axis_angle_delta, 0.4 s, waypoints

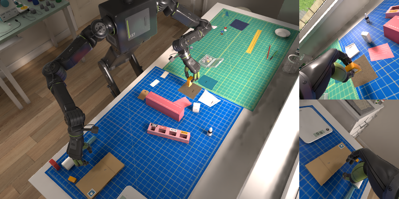R 471 -612 120, 1 23 -97, 50 -84 -20, 36, tips 15 21 125, 24 73 125, 6 72 125, -10 40 66, -21 39 59. L 419 121 93, 0 -1 -100, -98 -19 0, 16, tips 15 -30 124, 24 -61 125, 6 -61 125, -10 -43 56, -22 -41 51. Base. Camera 1050 -655 1102, -51 37 -77, 63 77 -5

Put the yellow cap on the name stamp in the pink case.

right position: 0.3 -9.5 -2.3; rotation: -0.99 0.06 -0.12 11.5; gripper: 3.6; thumb: 0.0 0.0 0.0; middle: 0.0 0.0 0.0; little: 0.0 0.0 0.0
left position: 0.0 0.0 0.0; gripper: 0.1; thumb: 0.2 -1.9 -0.6; index: -0.2 1.1 -0.4; middle: -0.1 0.9 -0.4; ring: 0.0 0.1 0.0; little: 0.1 0.1 0.1
base: 0.0 0.0 0.0
